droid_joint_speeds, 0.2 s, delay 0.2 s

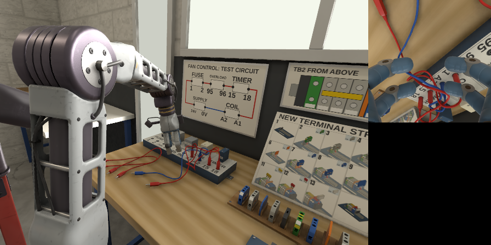R joints -26 2 106 -13 68 -14, 732 146 907, 16 -15 -98, 71 70 1, 37, tips 18 -27 131, 18 26 131, -18 27 131, -18 -26 130. Torso joints 128. Base. Camera 247 -312 1246, 72 62 -32, 66 -75 5

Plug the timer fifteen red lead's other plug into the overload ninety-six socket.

[0.59, 0.17, -0.05, 0.86, 0.64, -0.91, 0.71, 0.000, 0.000, 0.000, 0.000, 0.000, 0.000, 0.000, 0.000, 0.000, 0.000, 0.000, 0.000, 0.000, 0.000, 0.000, 0.00]
